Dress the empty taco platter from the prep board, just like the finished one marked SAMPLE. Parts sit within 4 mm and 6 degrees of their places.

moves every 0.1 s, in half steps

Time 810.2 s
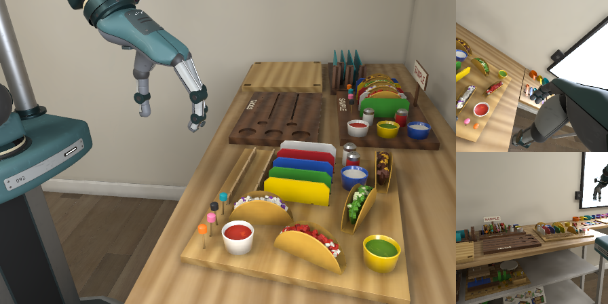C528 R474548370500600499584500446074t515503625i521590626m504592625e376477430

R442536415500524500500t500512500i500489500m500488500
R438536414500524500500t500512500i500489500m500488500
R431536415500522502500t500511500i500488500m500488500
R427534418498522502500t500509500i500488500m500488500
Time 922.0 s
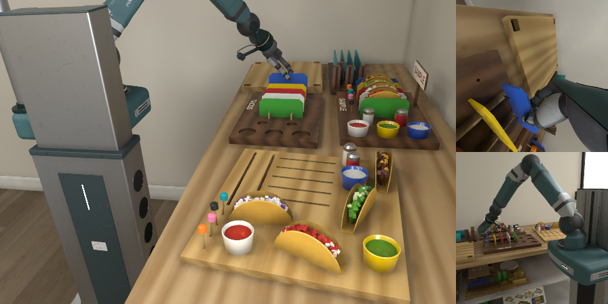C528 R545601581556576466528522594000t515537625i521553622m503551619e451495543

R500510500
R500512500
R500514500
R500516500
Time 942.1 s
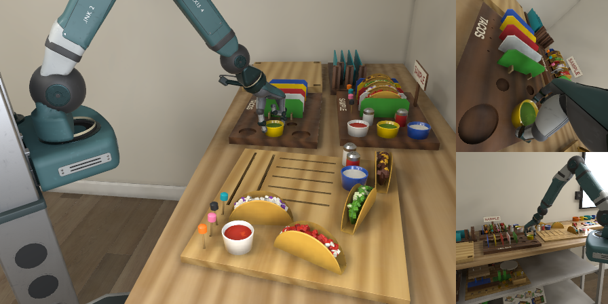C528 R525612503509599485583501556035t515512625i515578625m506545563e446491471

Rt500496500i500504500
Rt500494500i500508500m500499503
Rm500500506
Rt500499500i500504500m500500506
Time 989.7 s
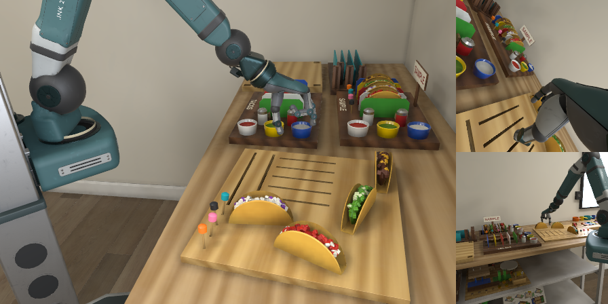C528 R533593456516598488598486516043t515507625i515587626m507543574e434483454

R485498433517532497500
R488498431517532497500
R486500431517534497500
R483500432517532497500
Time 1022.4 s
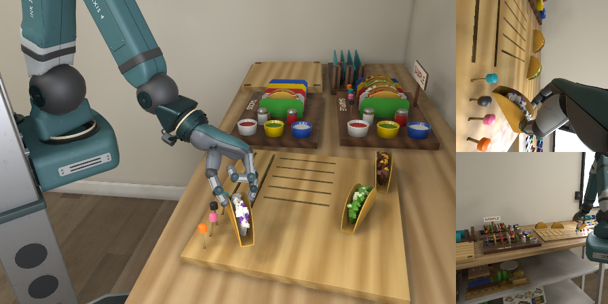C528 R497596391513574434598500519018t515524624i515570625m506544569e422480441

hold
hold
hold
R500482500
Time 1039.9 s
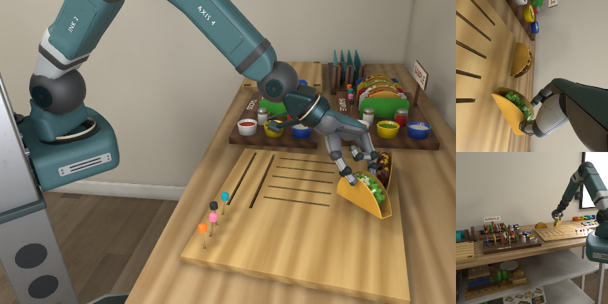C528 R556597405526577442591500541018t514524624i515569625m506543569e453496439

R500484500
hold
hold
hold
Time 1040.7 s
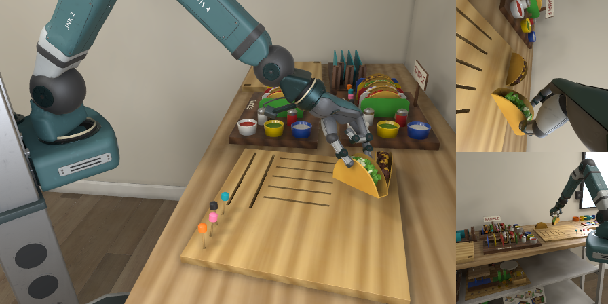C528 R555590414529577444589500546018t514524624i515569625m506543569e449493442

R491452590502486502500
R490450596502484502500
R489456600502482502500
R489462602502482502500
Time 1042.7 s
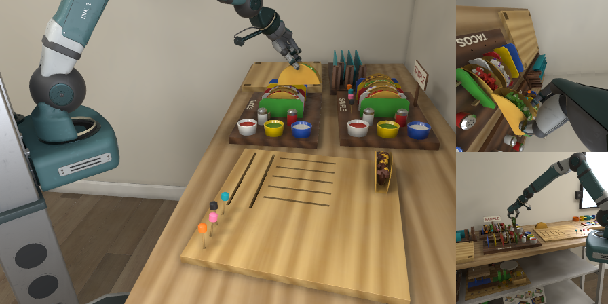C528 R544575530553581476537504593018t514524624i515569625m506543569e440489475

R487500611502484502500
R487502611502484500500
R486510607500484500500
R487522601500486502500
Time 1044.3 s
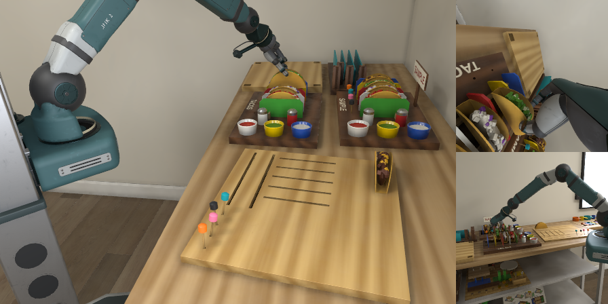C528 R541591564556581485521503598018t515524624i515569625m506543569e448503493

R500534498
R500532498
R500524500
R500518500
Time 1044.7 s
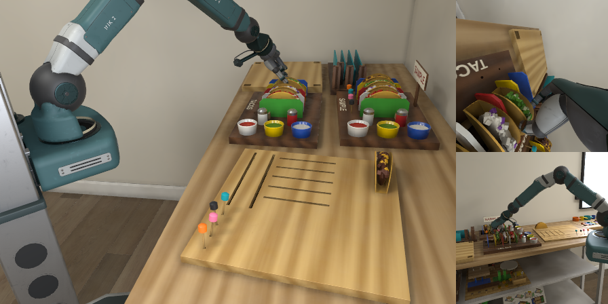C528 R541598563556581485521503598018t515524624i515569625m506543569e450505495

R498510498
R499504496
hold
hold
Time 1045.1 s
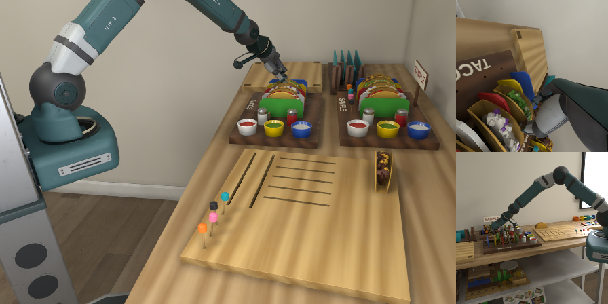C528 R541599563556581485521503598018t515524624i515569625m506543569e451506495

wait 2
Rt500503500i500497500
Rt500501500i500499500
R500500500t500499500i500501500
Rt500498500i500502500
hold
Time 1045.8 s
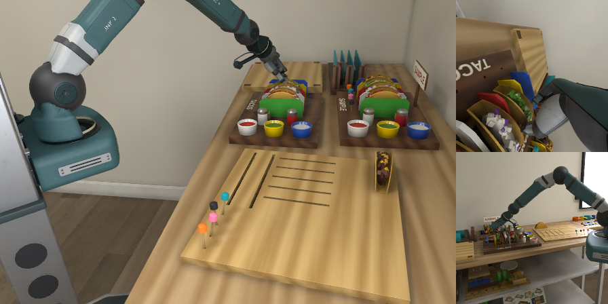C528 R541599563556581485521503598020t515522624i515571626m506543569e451506495

hold
hold
R500496500t500499500
R500488500
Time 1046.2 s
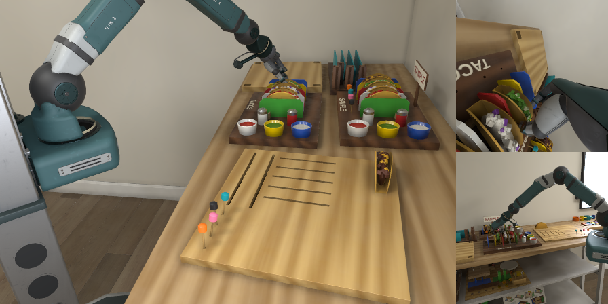C528 R541599563556581485521503598021t515522624i515572626m506543568e450506495

R500480500
R501474496502502500500
R508478477504508503500
R516484452507516507500i500501500m500500503
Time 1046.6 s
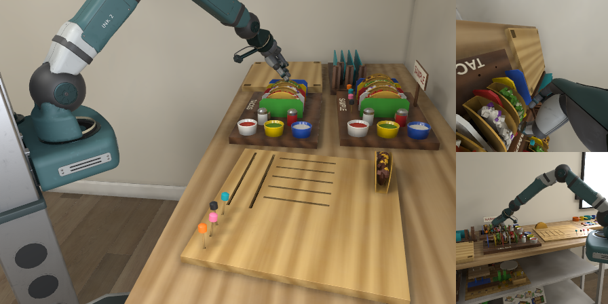C528 R541594561555582485524502597021t515521624i515572626m506543568e449503493

R524484429510524512500m500500504
R529482416512530512500m500500502
R530482410512532512500m500500502
R532484408512532512500m500500502
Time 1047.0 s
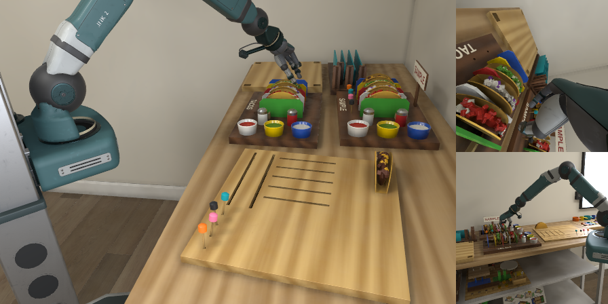C528 R547590541542589481547496588022t515521624i515573626m506543572e449499485

R532488408512534512500
R532490410512534512500
R532492410512532512500m500501501
R530496408512534510500
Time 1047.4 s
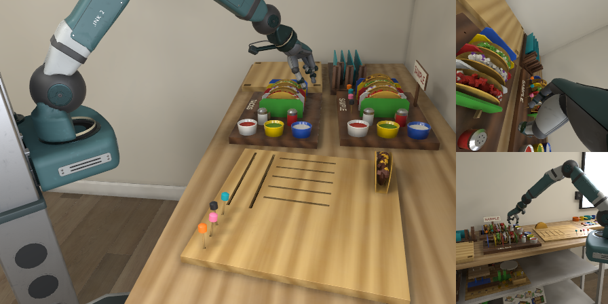C528 R553588522529594481568494573022t515521624i515573626m506543574e451497477

R530498408513534508500m500500501
R530498410513532508500
R530500410513534508500
R530500410513534508500
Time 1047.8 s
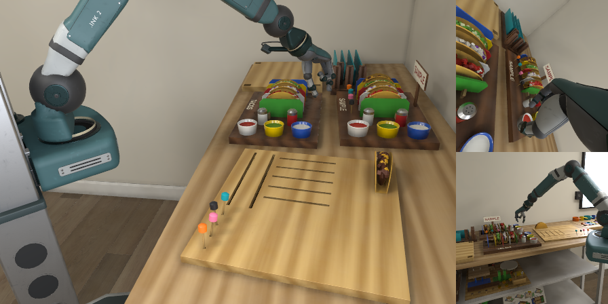C528 R559588503518597485585492552022t515521624i515573626m506543574e453496471

R530500410513534508500
R530498408513534506500
R530498408513534506500
R528500407513534506500
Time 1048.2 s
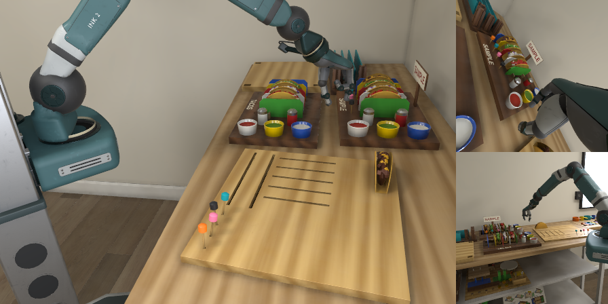C528 R564588486511599492595493531022t515521624i515573626m506543574e456497464

R528504409513532504500
R528508409513532504500
R528510407513534504500
R526514405513534504500
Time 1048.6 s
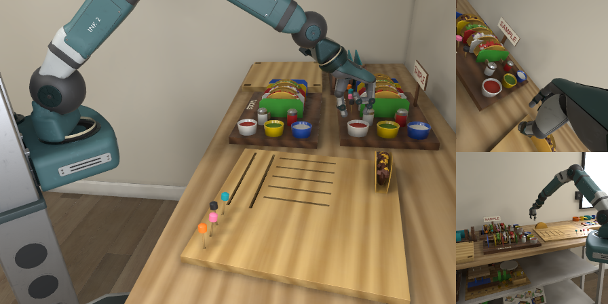C528 R571590464505600502600495502022t515521624i515573626m506543574e460500457

R526520405513534504500
R526522407514534502500
R525524411514532502500
R522524417512530502500
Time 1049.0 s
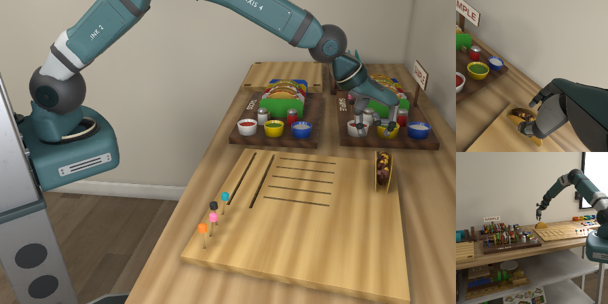C528 R576595445504599512597499476022t515521624i515573626m506543574e465506450

R517520434510522502500
R511514457506514501500
R506506479502508498500
R501502492
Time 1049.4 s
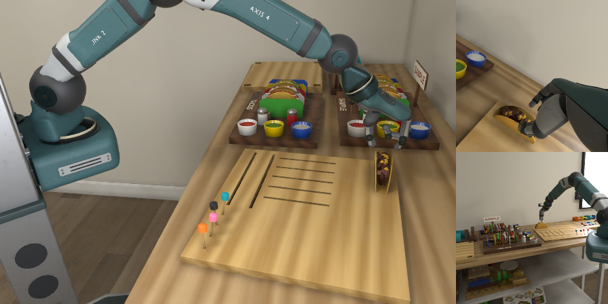C528 R579598438505599516594500467022t515521624i515573626m506543574e468510446

hold
hold
R500500498498498502500t500494500i500505499
R501502496
R501510496498498500500i500504500
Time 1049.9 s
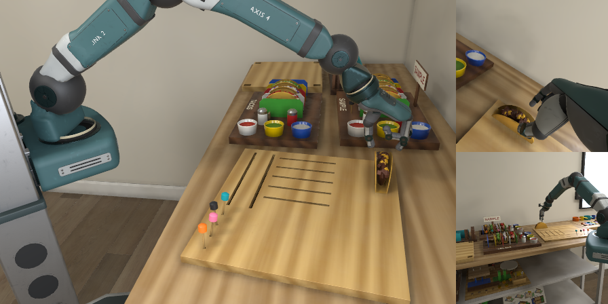C528 R579598437504599515595501468028t515517624i515576625m506543574e468510445

R500518500
R498524500
R500524500
R500520500
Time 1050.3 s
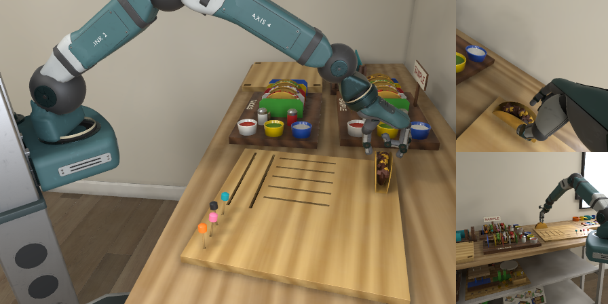C528 R579603437505599514595500468030t515515624i515578625m506543574e469512445

R500516500
hold
hold
hold
Rt500506500i500495500
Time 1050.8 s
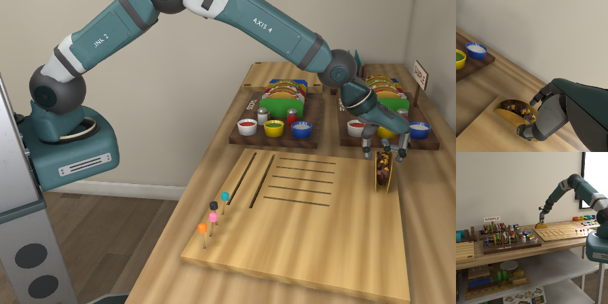C528 R579605437505599514595500468030t515515624i515578625m506543574e470513445

hold
Rt500506500i500495500
Rt500504500i500494500
Rt500504500
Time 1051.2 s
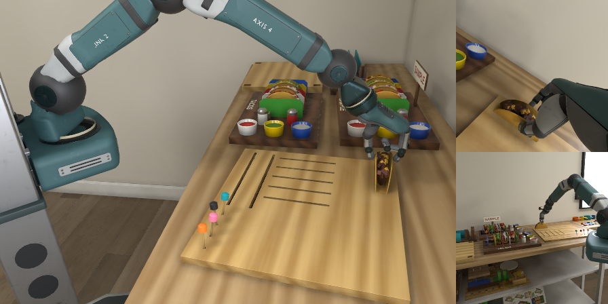C528 R579605437505599514595500468021t515522624i515572626m506543574e470513445

Ri500494500
Rt500501500i500497500
Rt500503499i500496499m500500498
R500500502498498502500m500500497
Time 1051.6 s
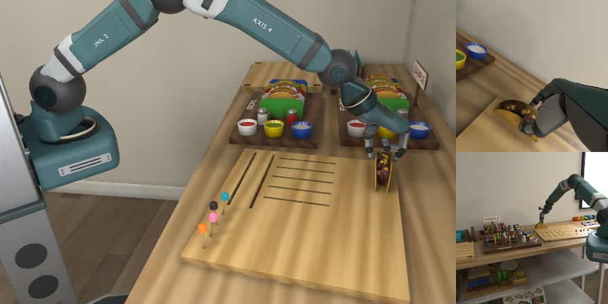C528 R579605437505599514595500468019t515522624i515569626m506543574e470513445

R500500502496494501500t501506499i501495499m500500497
R502500502491488503500m500500497
R502500502489484504500m500500497
R500500502487482504500i500495499
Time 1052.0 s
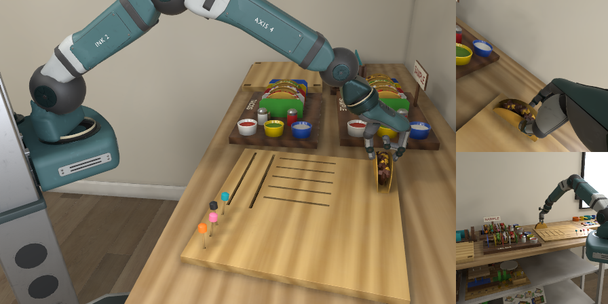C528 R579605437502600509597501476018t515523624i516569626m506543570e471514445

R500500502487482502500
R499500504487482502500
R501500504487482502500
R502500502487482502500
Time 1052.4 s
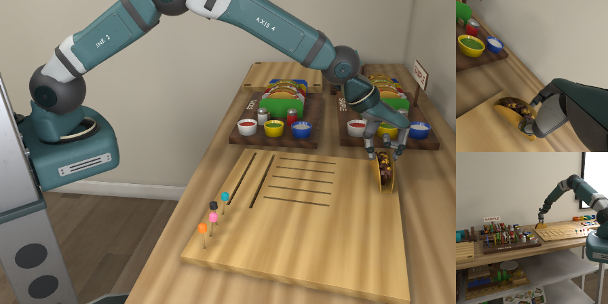C528 R579605437500600500599500488018t516523624i515569626m507543569e471514446

R500500502488482500500
R499500504488482500500
R499500504486482500500t499504499
R499500504486482500500
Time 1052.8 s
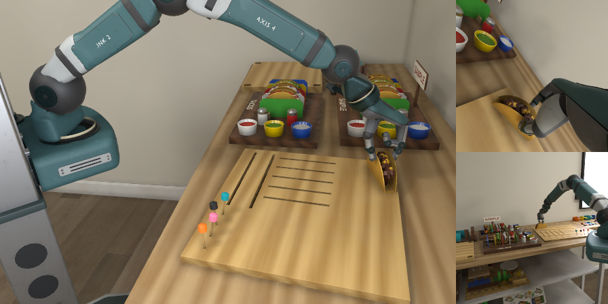C528 R579605437500599489600500504018t516523624i515569626m507543569e471514447

R499500504486482500500
R499500504486482498500
R498500502486482498500
R498500502486482498500
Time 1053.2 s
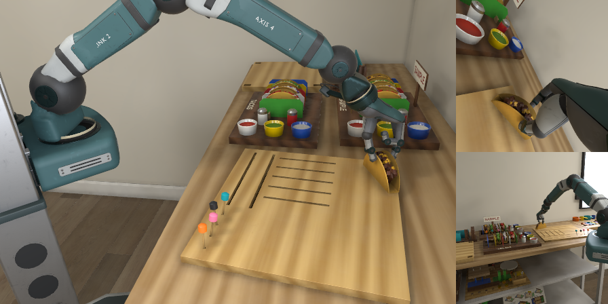C528 R579605438504598479598500518018t515523624i515569625m507543569e470513447

R500500502486484498500
R499500504487484496500
R497500504487484496500
R498500502487484496500
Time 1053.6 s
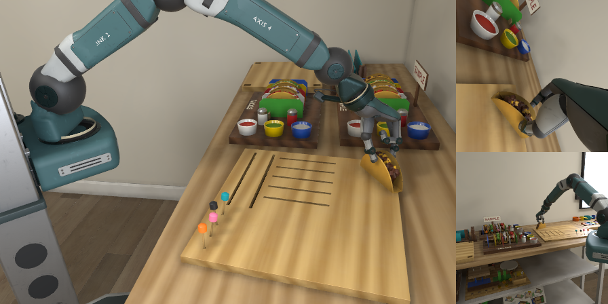C528 R579605438510595470595500531018t515523624i515569625m507543569e470512448

R498500502487484496500
R497500504485484495500
R497502504485484493500
R498500502485484493500
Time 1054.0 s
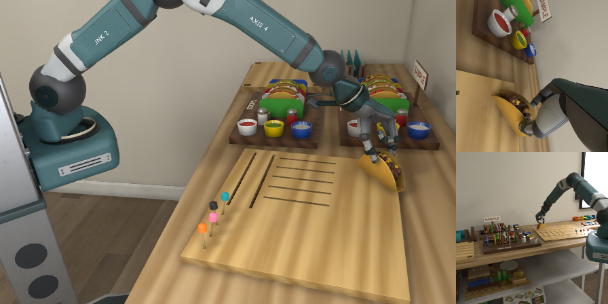C528 R579605438518590461591500542018t515523624i515569625m507543569e469511449

R498500502485484493500
R497500504485486491500
R495502503485486491500
R496502501487488492500
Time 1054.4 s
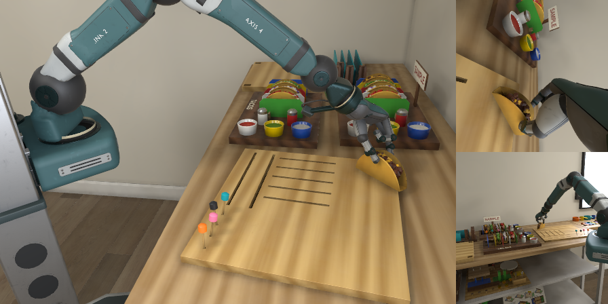C528 R578605438527585455586500551018t515523624i515569625m507543569e468509449

R498502500489490492500
R500498500493494495500
R500492500t499504500
R498486500
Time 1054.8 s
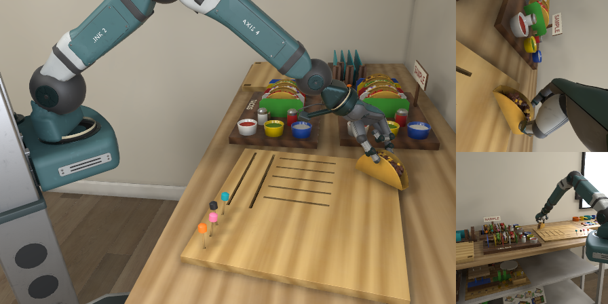C528 R578604438534580451582500557018t515523624i515569625m507543569e467508450

R500480500
R500472500
R500466500
R498468500
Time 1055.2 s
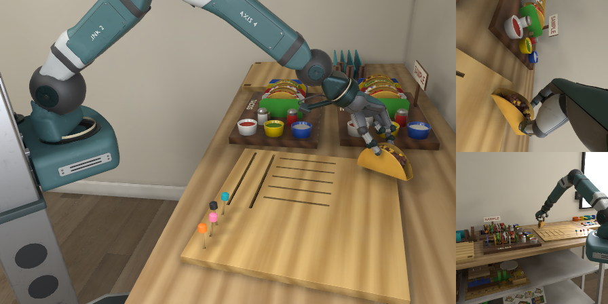C528 R578599438534580451582500557018t514523625i515568625m507543569e465506450

R500474500
R500486500
hold
hold
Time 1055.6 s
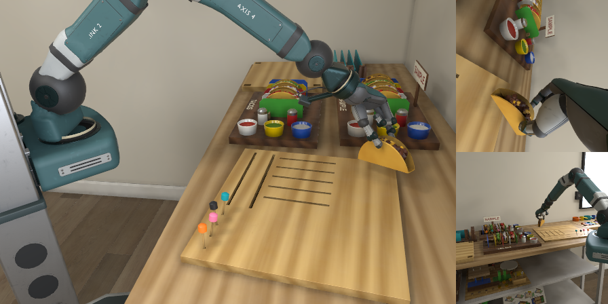C528 R578595438534580451582500557018t514523625i515568625m507543569e464504450

R500498498
hold
hold
R496490513500498500500
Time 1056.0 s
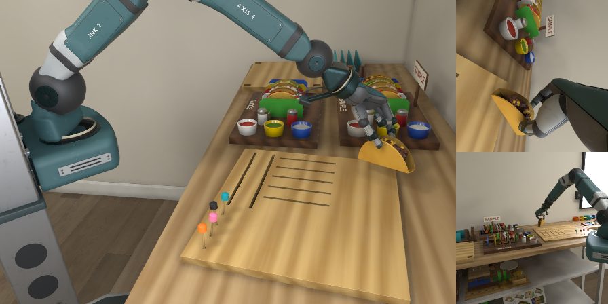C528 R578595438534580451582500557018t514523625i515568625m507543569e464504450

R493480531500496500500
R487466551500492502500
R482456568500490502500
R478448579502488502500
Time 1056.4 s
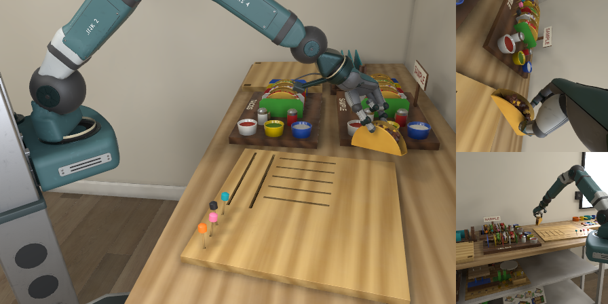C528 R576588449536581453579500561018t514523625i515568625m507543569e459500453

R476450589502486502500
R476456593502486502500
R475462595502486502500
R475470599502484502500
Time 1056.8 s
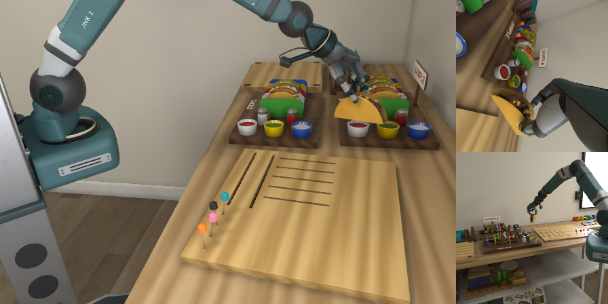C528 R571579466539582457573501568018t514523625i515568625m507543569e453494460

R472478603501484504500
R472488603501484504500
R474492603502484502500
R474496605502482502500
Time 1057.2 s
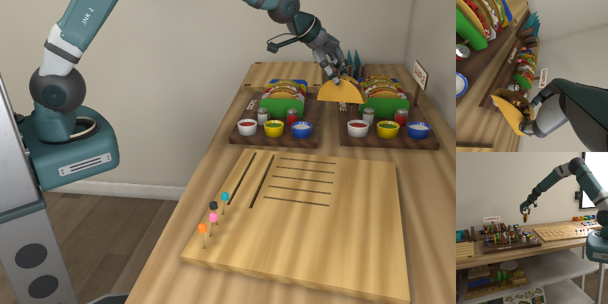C528 R565575491542583464563502578018t514523625i515568625m507543569e449492466

R474500605502482502500
R472502605502484502500
R472500605502484502500
R472498605500484502500
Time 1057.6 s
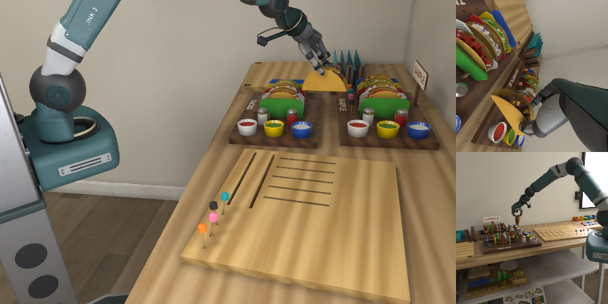C528 R559575513545584470552502585018t514523625i515568625m507543569e448493473

R472498605499484504500
R472500605499484504500
R472500605502484502500
R472500603502484502500
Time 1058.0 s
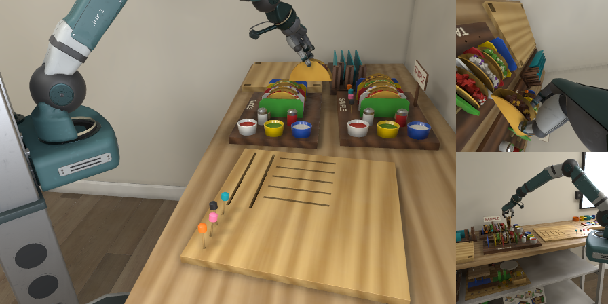C528 R554575536547585475541504591018t514523625i515568625m507543569e448496481

R472500603500484502500
R472500605502486502500
R472502605502486502500
R472512601500486502500
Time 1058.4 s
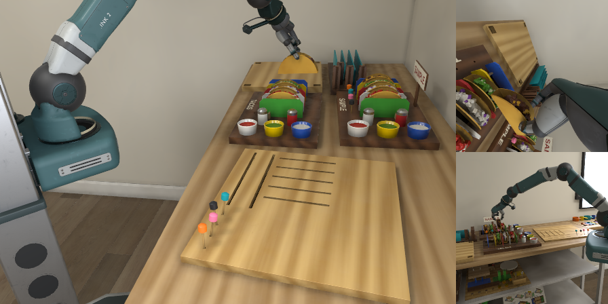C528 R548575559547586481531504595018t514523625i515568625m507543569e450502490

R474522595500486502500
R480536572500490502500
R486546544t501505499
R493542519502498500500
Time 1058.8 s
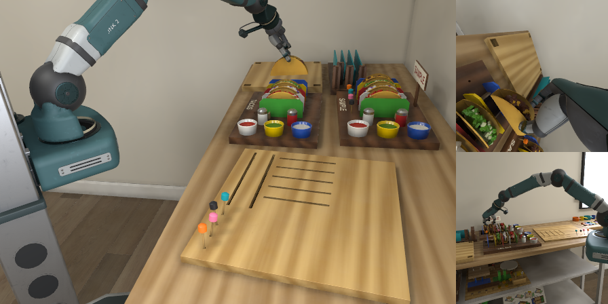C528 R544583574547587483524506597018t514523625i515568625m507543569e452510498

R497530506
R498514500
hold
R500500500
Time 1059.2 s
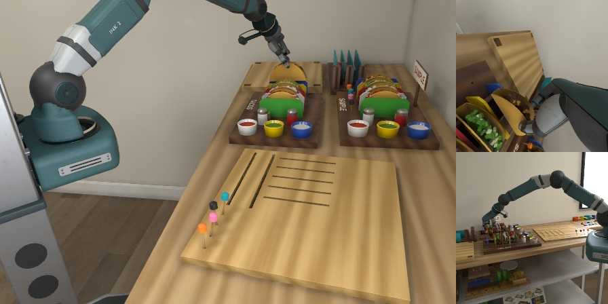C528 R544587575548587484523505597018t515523624i515569625m507543569e452511499

hold
hold
hold
hold
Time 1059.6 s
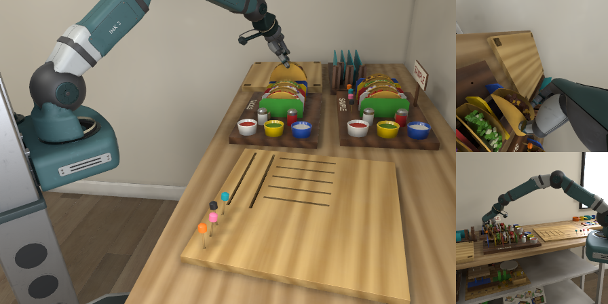C528 R544587575548587484523505597018t515523624i515569625m507543569e452511499

R502500500
hold
hold
R500498498
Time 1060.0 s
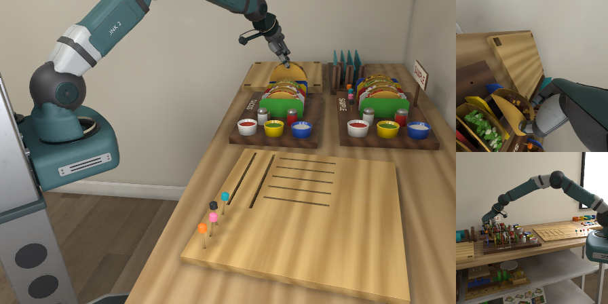C528 R544587575548587484523505597018t515523624i515569625m507543569e452511499

hold
R500502500500498498500
R500510502499496496500
R498520502
R498530500
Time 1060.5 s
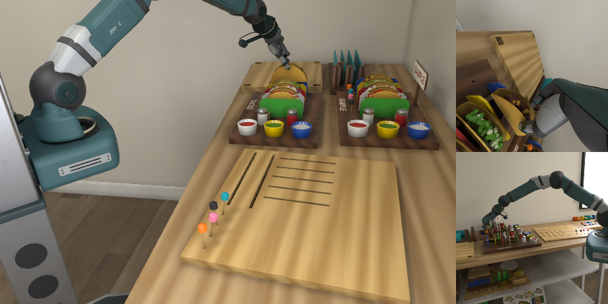C528 R544589576549586484522505597018t515523624i515569625m507543569e453512500

R500534500
R500532500
R500528500
R500522500
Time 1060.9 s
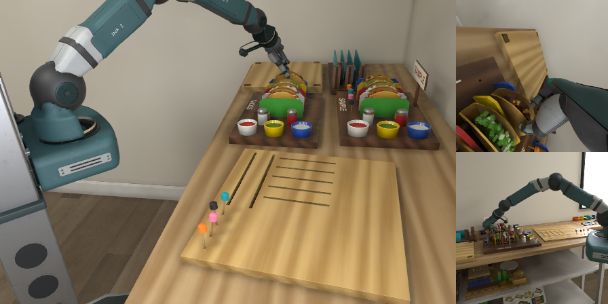C528 R544596576549586485522505597018t515523624i515569625m507543569e454514501

R500512498
R499506496
hold
hold
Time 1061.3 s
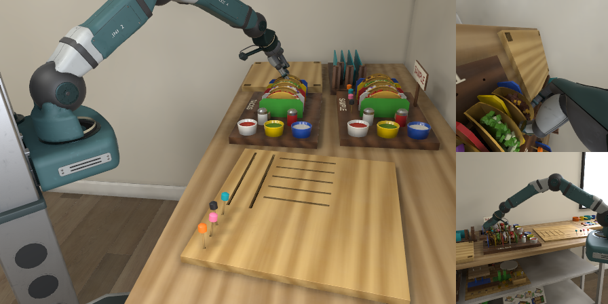C528 R544599575549586484522505597018t515523624i515569625m507543569e454515501

hold
R500500500t500504499i501497499
Rt500501500i500499500
Rt500499500i500501500
Rt500497500i500503500
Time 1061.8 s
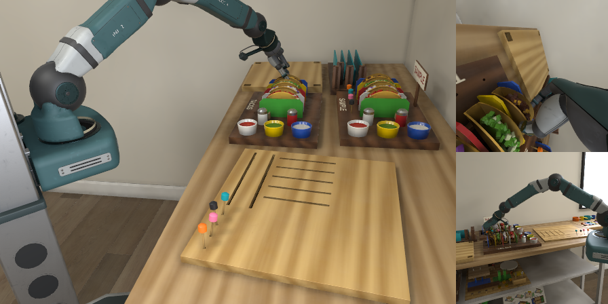C528 R544599575549586484522505597019t515522624i515570626m507543569e454515501

Rt500497500
hold
hold
R500494500
